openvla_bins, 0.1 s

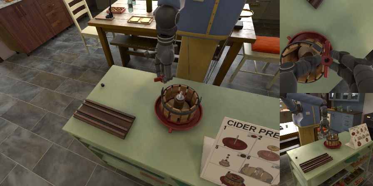R 111 -78 636, 9 64 76, -22 -73 64, 16, tips 0 -22 176, 15 16 178, -15 17 178. Camera 652, -9 -64 -77

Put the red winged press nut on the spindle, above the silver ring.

138 133 120 126 112 110 2 128 128 128 128 128 128 128 128 128
